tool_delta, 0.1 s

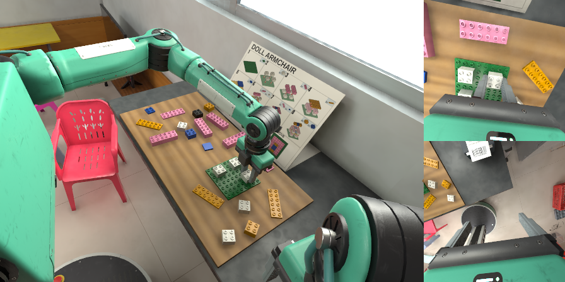R 137 374 71, 0 100 0, 39 0 -92, 110. L 161 602 492, 1 100 1, 55 0 -84, 31. Base. Camera 642, 5 69 72, 100 -8 0

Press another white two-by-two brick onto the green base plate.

R500500500500500500500 L501500501500500500469 B500500500
